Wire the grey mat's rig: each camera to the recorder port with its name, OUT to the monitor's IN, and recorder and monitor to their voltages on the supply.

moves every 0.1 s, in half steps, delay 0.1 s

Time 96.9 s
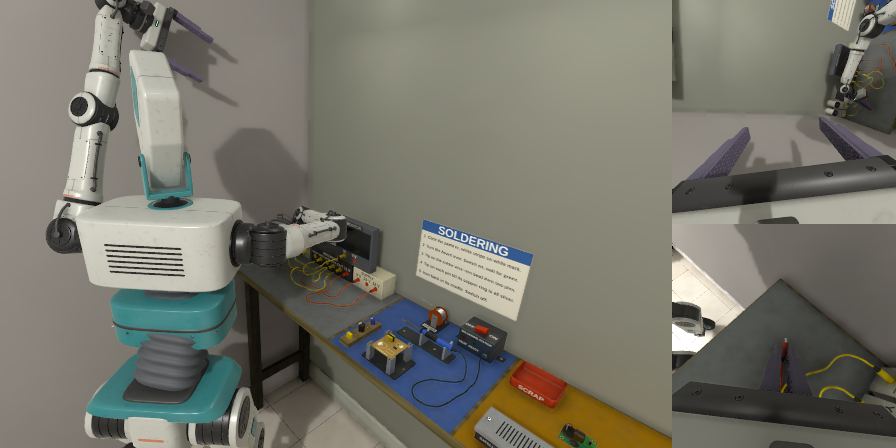C520 R446669585456589511526501596010e508596511 L401475551566545560489585449128e351514481

R542446442493560505500
R550450442493560505500
R557456449493560505500
R562460452495560503500
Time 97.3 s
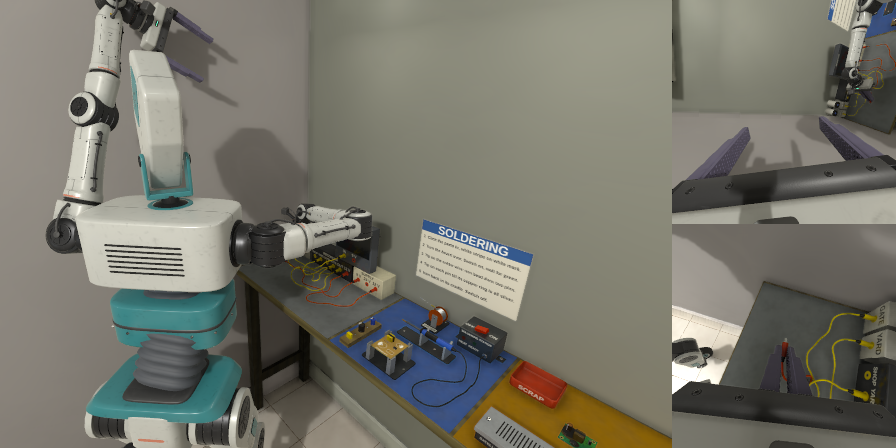C520 R455658573462588528565504576010e526588495 L401475551566545560489585449128e351514481

R567464456495560503500
R571468460496562505500
R576470464498562506500
R579476466498560506500
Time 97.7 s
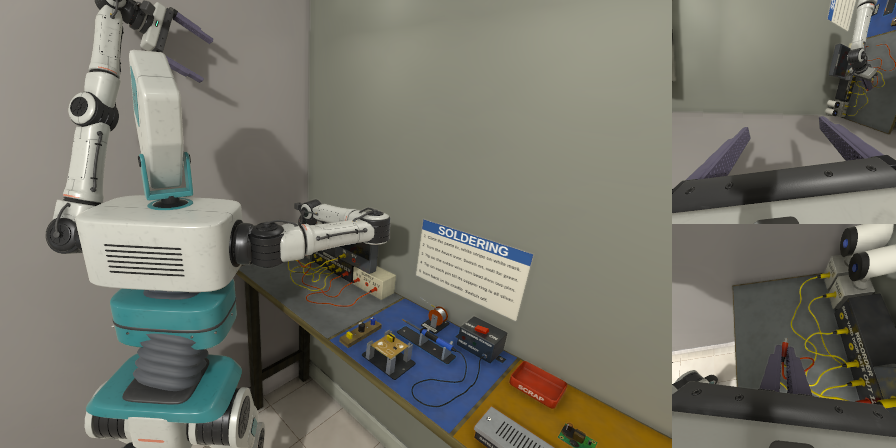C520 R470649564475588540592509539010e536584480 L400475551566545560489585449128e351514481

R582482472498560506500
R583486474499562504500
R585490479499562504500
R588496484499560504500
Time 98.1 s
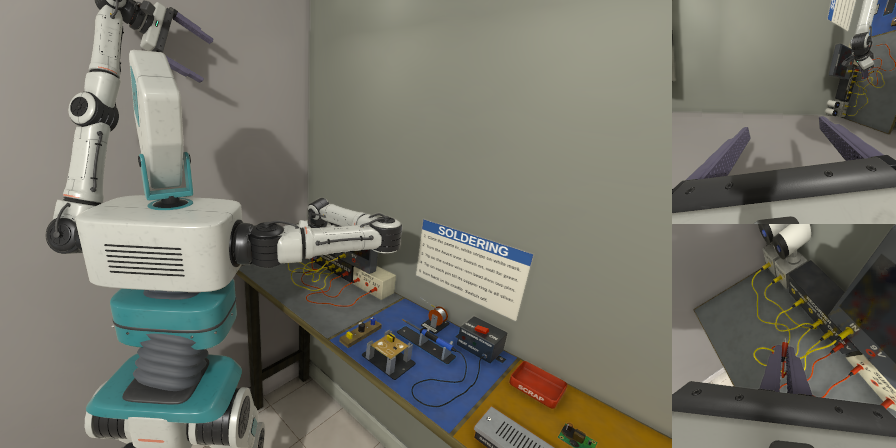C520 R488645557492587548599513493010e541584466 L401475551566545560489585449128e351514481

R588506490499560504500
R586512495502560504500
R580516503503558503500
R572520507503552503500
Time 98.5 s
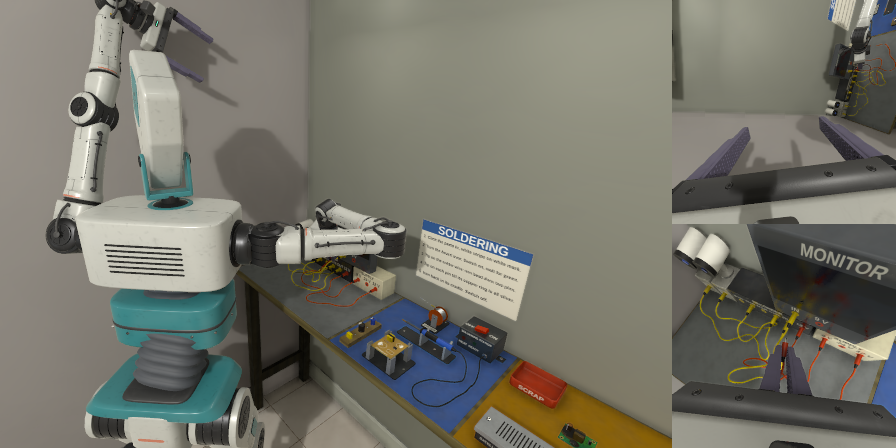C520 R508645555510587548585517450010e542585460 L401475551566545560489585449128e351514481

R554518510502536501500e498496512
R535514511500520500500
R521508509500510500500
R512506504
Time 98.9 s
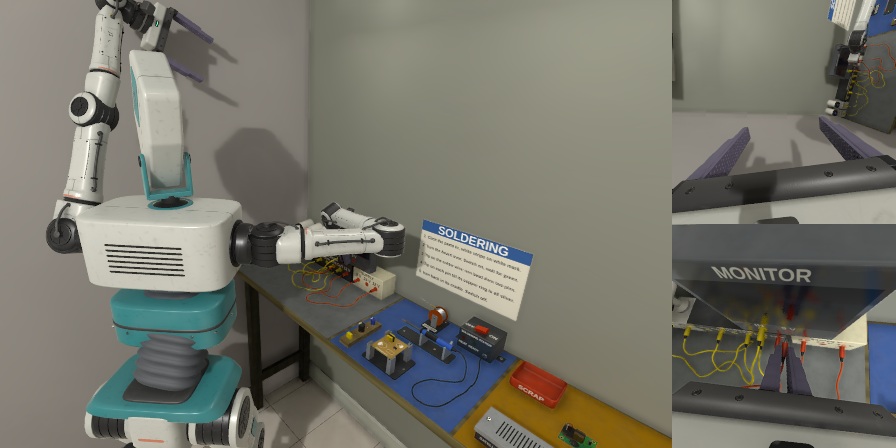C520 R520649557522587544567519428010e542584462 L401475551566545560489585449128e351514481

R506502502
hold
hold
R502500501
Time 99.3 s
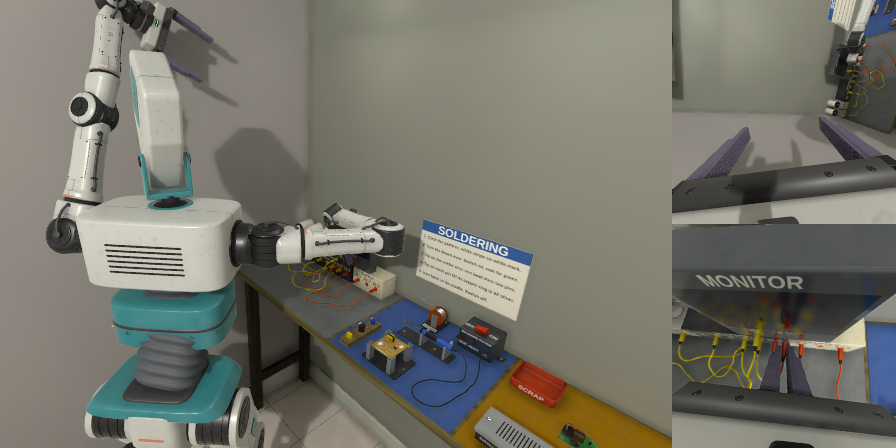C520 R521650558523587543566519427010e542585463 L401475551566545560489585449128e351514481

R503500503
R506500505
R508500506
R506500508
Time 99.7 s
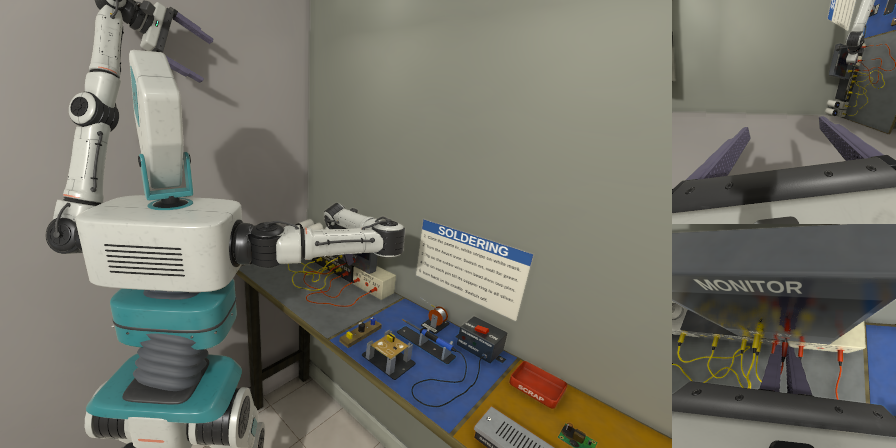C520 R522650558523587543566519427010e542585463 L401475551566545560489585449128e351514481

R510500510
R517498517
R526498521
R529498524
